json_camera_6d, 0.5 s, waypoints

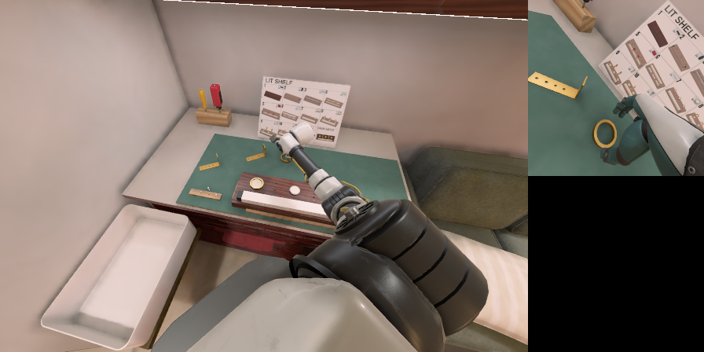R 110 -114 913, 0 61 79, -14 -78 61, 68, tips 15 6 124, 23 88 125, 6 88 125, -10 40 66, -21 39 59. Base. Head -38 52. Camera 711, 0 -61 -79
{"arm": {"position": [0.110, -0.114, 0.913], "rotation": [-0.990, 0.110, -0.083, -0.138, -0.783, 0.607], "gripper": 0.068, "thumb": [0.015, 0.006, 0.124], "index": [0.023, 0.088, 0.125], "middle": [0.006, 0.088, 0.125], "ring": [-0.010, 0.040, 0.066], "little": [-0.021, 0.039, 0.059]}, "base": [0.000, 0.000, 0.000], "head": [-0.662, 0.907]}

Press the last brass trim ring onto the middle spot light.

{"arm": {"position": [0.109, -0.096, 0.935], "rotation": [-0.990, 0.110, -0.084, -0.138, -0.784, 0.606], "gripper": 0.054, "thumb": [0.015, 0.014, 0.124], "index": [0.023, 0.081, 0.125], "middle": [0.006, 0.081, 0.125], "ring": [-0.010, 0.040, 0.065], "little": [-0.021, 0.039, 0.059]}, "base": [0.000, 0.000, 0.000], "head": [-0.660, 0.907]}
